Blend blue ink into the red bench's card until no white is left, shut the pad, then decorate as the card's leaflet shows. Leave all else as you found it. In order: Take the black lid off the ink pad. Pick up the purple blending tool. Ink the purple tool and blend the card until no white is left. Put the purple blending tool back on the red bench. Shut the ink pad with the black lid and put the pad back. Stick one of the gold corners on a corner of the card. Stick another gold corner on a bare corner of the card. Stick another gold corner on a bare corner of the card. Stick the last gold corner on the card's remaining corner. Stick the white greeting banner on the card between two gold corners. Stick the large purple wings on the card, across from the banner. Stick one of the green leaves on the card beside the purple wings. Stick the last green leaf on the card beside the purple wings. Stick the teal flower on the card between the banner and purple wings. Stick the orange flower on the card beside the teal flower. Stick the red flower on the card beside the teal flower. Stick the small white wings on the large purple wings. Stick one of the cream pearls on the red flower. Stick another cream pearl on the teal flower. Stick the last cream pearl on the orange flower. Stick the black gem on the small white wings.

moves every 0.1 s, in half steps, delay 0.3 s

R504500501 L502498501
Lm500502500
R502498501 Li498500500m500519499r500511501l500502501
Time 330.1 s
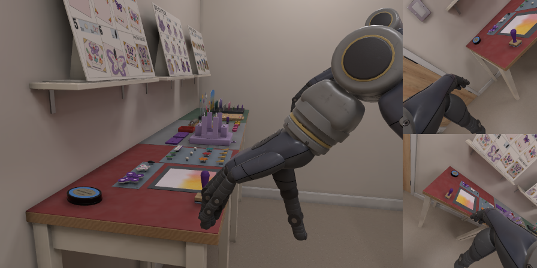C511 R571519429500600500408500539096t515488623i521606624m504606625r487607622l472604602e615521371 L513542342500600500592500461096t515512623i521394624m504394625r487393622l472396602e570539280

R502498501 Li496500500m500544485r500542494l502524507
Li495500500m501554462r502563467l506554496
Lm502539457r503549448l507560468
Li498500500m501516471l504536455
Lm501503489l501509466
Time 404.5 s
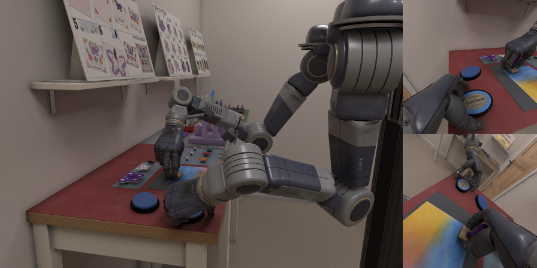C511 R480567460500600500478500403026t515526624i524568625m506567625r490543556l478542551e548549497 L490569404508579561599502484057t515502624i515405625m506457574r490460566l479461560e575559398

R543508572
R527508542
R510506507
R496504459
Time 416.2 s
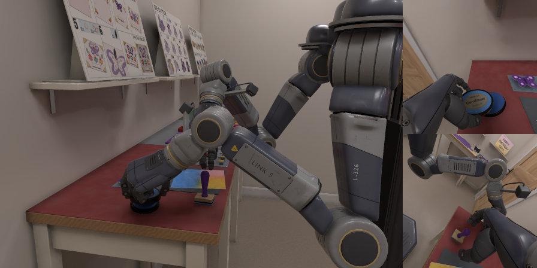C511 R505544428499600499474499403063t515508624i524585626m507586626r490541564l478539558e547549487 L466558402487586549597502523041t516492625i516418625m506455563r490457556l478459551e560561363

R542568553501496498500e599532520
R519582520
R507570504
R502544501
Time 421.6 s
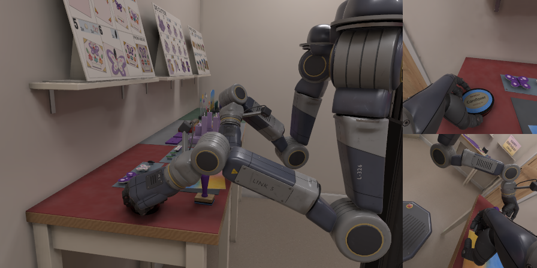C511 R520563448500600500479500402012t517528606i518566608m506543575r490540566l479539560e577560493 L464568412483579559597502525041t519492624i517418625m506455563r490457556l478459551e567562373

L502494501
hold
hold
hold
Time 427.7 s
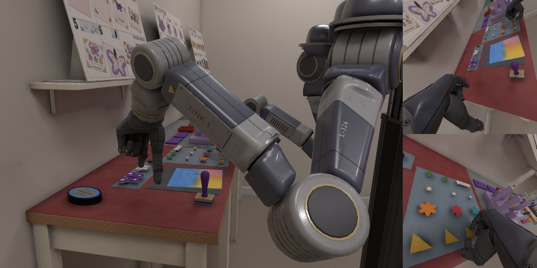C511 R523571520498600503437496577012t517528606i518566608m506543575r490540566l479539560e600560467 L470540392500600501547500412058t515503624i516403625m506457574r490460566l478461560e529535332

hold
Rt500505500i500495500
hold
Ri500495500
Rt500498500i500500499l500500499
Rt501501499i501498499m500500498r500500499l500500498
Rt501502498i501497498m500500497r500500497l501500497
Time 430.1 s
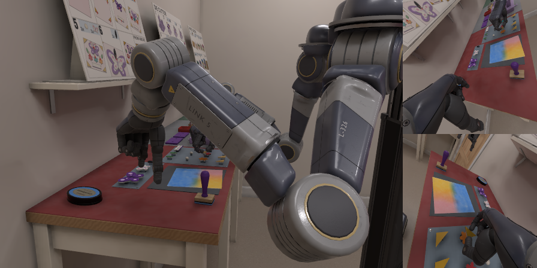C511 R500564500498600498432497427006t518531607i518561608m506544563r490541557l478542551e578558503 L470540393500600501547500412058t515503624i516403625m506457574r490460566l478461560e529535332

R462500461498412501500e414420564
R463500464499414502500e410404556 L502500501
R463500464500414500500e400390534
R464500466500418500500e398398498
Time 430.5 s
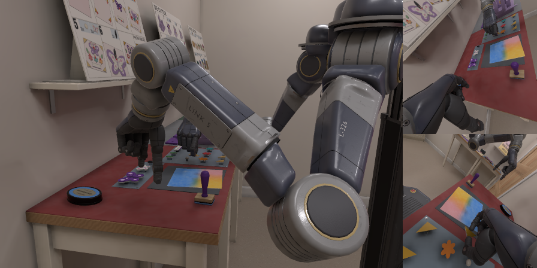C511 R492564491500600496492496400007t518531607i518561608m506545563r490542556l478542551e561547516 L470540393500600501547500412058t515503624i516403625m506457574r490460566l478461560e529535332

R468502469499426502500e407424463
R477508474499442502500e431452452
R488520486499466502500
R495520494499484502500
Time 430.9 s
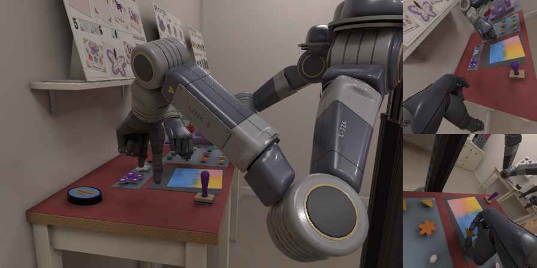C511 R483564483502600498553497415007t518531607i518561608m506545563r490542556l478542551e540525523 L470541393500600500547500412058t515503624i516403625m506457574r490460566l478461560e529535332

R500510500
R502502501
hold
hold
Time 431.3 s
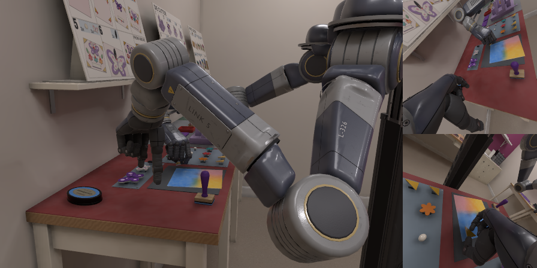C511 R480568480502600497571497430007t518531607i518561608m506545563r490542556l478542551e530519516 L470541393500600501547500412058t515503624i516403625m506457574r490460566l478461560e530535332

R502508501500500500500
R502518499
R504522499
R502518499
R502510501500500500500
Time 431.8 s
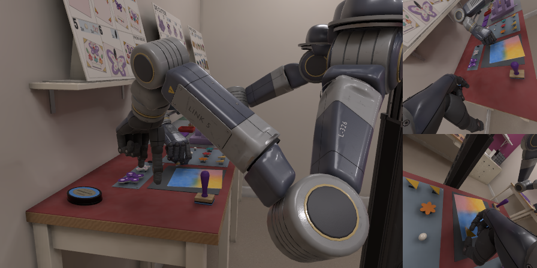C511 R480569480502600497571497430007t518531607i518561608m506545563r490542556l478542551e530519515 L470541393500600501547501412058t515503624i516403625m506457574r490460566l478461560e530535332

hold
hold
R502502501t500503499i501496498r500501500
R502500501t500501499i500498499
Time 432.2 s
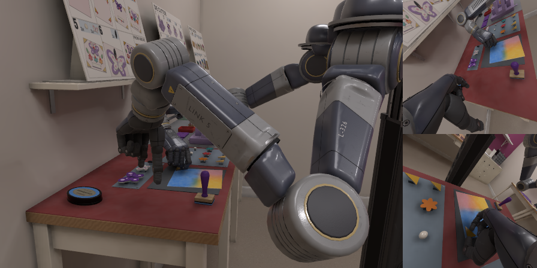C511 R480572480502600497571497430007t518531607i518561608m506545563r490542556l478542551e530521514 L470540393500600501547500412058t515503624i516403625m506457574r490460566l478461560e530535332

R502496501t500499500i500501500r500499500
R502492501t500497500i500502500r500499500
R501488502503500503500t500496500i500504500
R498486506508500507500i500504500m500499505r500499502l500500502
R493490510512500514500m500499506r500499506l500499503
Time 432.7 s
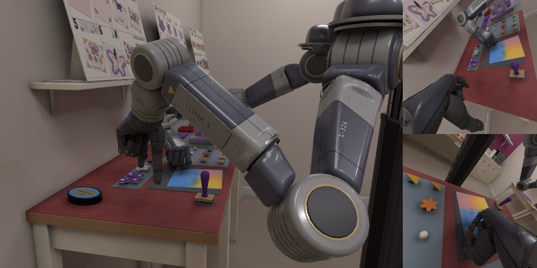C511 R480572480503600498571497430007t518531606i518561608m506545563r490542556l478542551e530521514 L470541393500600501547500412058t515503624i516403625m506457574r490460566l478461560e530535332

R488498513518500518500m500500506r500500505l501498506
R493504510512500514500m500500506r500500503l501499504
R499506504506498506500i499500500m500499505r500500502l500500503
R502508501m500499504r500500502l500500502
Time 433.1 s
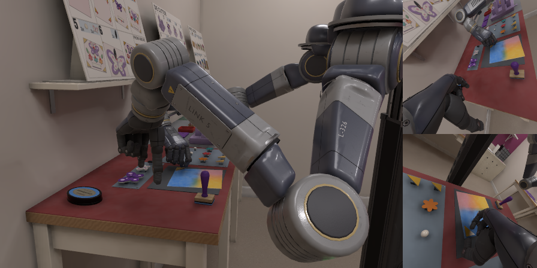C511 R479570481497600503571504430012t518527606i518566608m506544567r490541559l478541553e531520516 L470540393500600501547500412058t515503624i516403625m506457574r490460566l478461560e530535332

R502506501r500500502
Rr500500502
Ri500501501r500500502l501500501
hold
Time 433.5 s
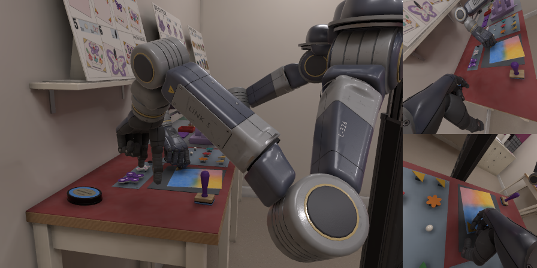C511 R477571483491599510571513431012t518527606i517566607m506543573r490541563l478540558e532520517 L470540393500600501547500412058t515503624i516403625m506457574r490460566l478461560e530535332

Ri500502501l500499501
R502502501
R502488501499502502500
R505472504499506502500i499502502
R516460515500528500500i500500501e520498531
R529460530498552499500i500499500l501500500e544512549
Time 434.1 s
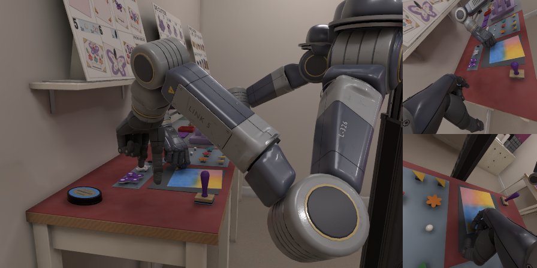C511 R477571483491599510571513431012t518527606i518566607m506543574r490541566l478539560e532520517 L470541393500600501547501412058t515503624i516403625m506457574r490460566l478461560e530535332

R538476541496572499500i500499499e570534553
R545492545494584498500e588550548
R546498548494588498500
R546500548494588498500
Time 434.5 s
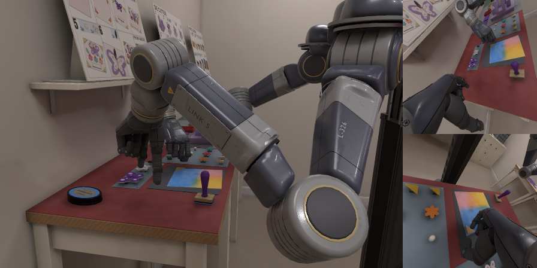C511 R480564486493599511555513418013t518527606i517567609m506543574r490541566l478539560e537521523 L470541392500600501547501412058t515503624i516403625m506457574r490460566l478461560e529535332

R546500548496586499500
R546500548496586501500
R546498548496588501500
R547498546496588501500e592552465
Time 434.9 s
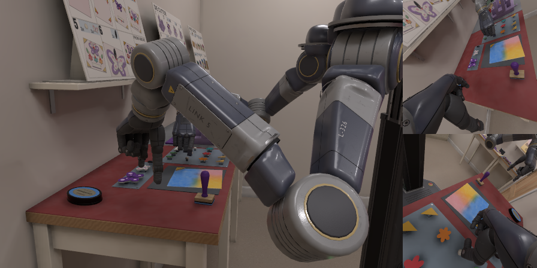C511 R490563496500600509494509401013t518527606i517567608m506543574r490541566l479539560e558533531 L470540393500600501547500412058t515503624i516403625m506457574r490460566l478461560e529535332

R547500546497588503500e584550450
R547500546499586504500
R547500546499586504500
R547500546499586502500
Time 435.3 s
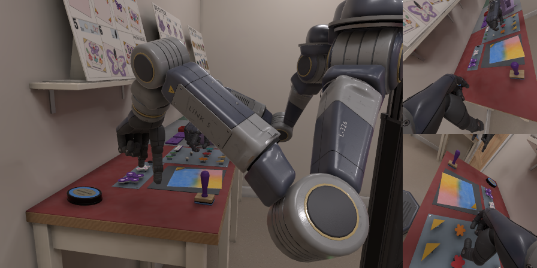C511 R500563507504600504434506425013t518527606i517567608m506543574r490541566l479539560e580546527 L470540393500600501547500412058t515503624i516403625m506457574r490460566l478461560e529535332

R547500546499586502500
R547500546501588502500
R547500546503588503500
R547502546503586503500
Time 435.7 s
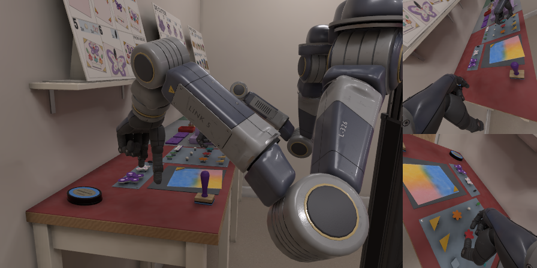C511 R510563517502600500402502482013t518527606i517567608m506543574r490541566l479539560e594557509 L470540393500600501547500412058t515503624i516403625m506457574r490460566l478461560e529535332

R543504543502578501500
R539506537502568501500
R526514525504548501500
R515520513502526499500
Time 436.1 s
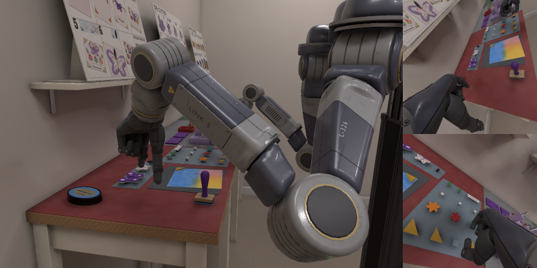C511 R520563527498600500412498547013t518527606i517567608m506543574r490541566l479539560e594562485 L470540393500600501547500412058t515503624i516403625m506457574r490460566l478461560e529535332

R507516504501510496500
R502508501501502498500
hold
hold
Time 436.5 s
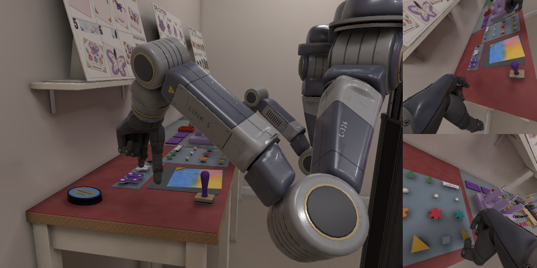C511 R525565533497600502435497576013t518527606i517567608m506543574r490541566l479539560e592562474 L470541393500600501547500412058t515503624i516403625m506457574r490460566l478461560e529535332

R502508501
R502516501
R502520501
R502520501
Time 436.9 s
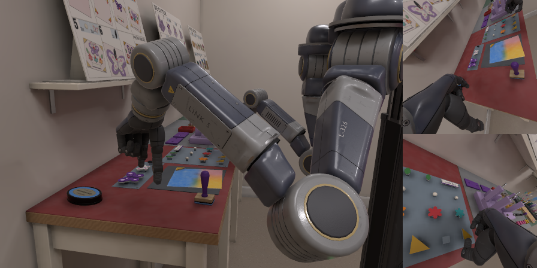C511 R525566533498600502436497577013t518527606i517567608m506543574r490541566l479539560e592562473 L470541393500600501547500412058t515503624i516403625m506457574r490460566l478461560e529535332

R502514501502500501500
hold
hold
hold
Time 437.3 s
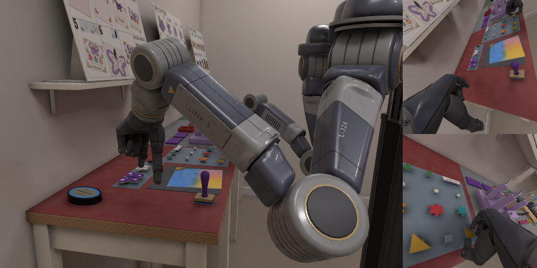C511 R525570533498600502436497577013t518527606i517567608m506543574r490541566l479539560e591561467 L470541393500600501547500412058t515503624i516403625m506457574r490460566l478461560e529535332

Rt500505500i501495500
hold
Ri501495500
Rt500499499i500500499
Rt500501498i500498498m500500498r500500499l500500499
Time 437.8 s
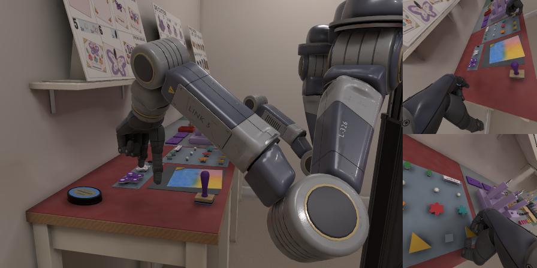C511 R526571533498600503436496577011t518528607i518565608m506543574r490541566l479539560e590561465 L470541393500600501547500412058t515503624i516403625m506457574r490460566l478461560e529535332

Rm500500497r500500497l500500497
R502492501t500503499i500497499m500500497l501500497
R502480499i500497500m500500497r500500497
R498468485500488500500t500503499i500496499m500500497r500500497l501501497
R494464465500468500500t500504499i501495499m500500497
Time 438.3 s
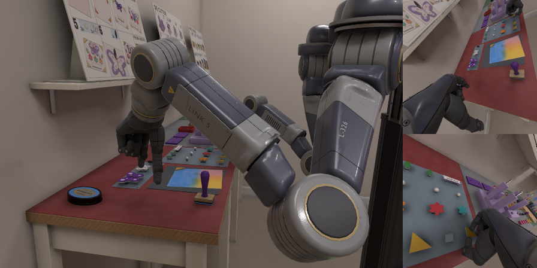C511 R525571533498600503436496577007t517530605i518561606m506543572r490541564l479539558e590561465 L470541393500600501547500412058t515503624i516403625m506457574r490460566l478461560e529535332

R489472440498448499500i501494498m500500497r500500497l500500498
R487488421498430499500m500500497r500501497l500500498e494496471
R484500409500422500500m500500497l500500498
R482502407499420502500
